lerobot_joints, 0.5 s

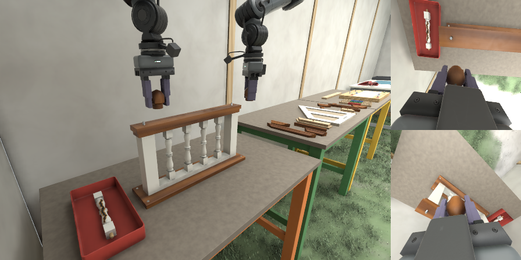R joints 77 25 -111 115 -71 -22 -51, 324 -94 327, 0 0 -100, -76 65 0, 41. L joints 64 56 -87 114 -78 -21 139, 372 272 348, 0 0 -100, -11 -99 0, 41. Torso joints 697. Base. Camera -111 524 451, 74 -59 -33, -63 -78 -2
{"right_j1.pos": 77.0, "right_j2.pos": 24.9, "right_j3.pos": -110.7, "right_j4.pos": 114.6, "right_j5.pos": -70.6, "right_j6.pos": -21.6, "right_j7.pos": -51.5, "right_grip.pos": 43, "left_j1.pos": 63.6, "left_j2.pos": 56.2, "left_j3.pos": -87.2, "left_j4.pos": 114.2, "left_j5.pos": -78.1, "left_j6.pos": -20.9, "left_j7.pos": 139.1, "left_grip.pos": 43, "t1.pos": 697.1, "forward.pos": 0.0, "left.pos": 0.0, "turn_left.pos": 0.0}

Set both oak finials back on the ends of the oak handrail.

{"right_j1.pos": 86.6, "right_j2.pos": 27.3, "right_j3.pos": -113.6, "right_j4.pos": 106.1, "right_j5.pos": -66.4, "right_j6.pos": -9.8, "right_j7.pos": -116.0, "right_grip.pos": 33, "left_j1.pos": 72.1, "left_j2.pos": 51.8, "left_j3.pos": -94.9, "left_j4.pos": 100.2, "left_j5.pos": -73.2, "left_j6.pos": -14.4, "left_j7.pos": 147.6, "left_grip.pos": 33, "t1.pos": 697.1, "forward.pos": 0.0, "left.pos": -0.1, "turn_left.pos": 0.0}
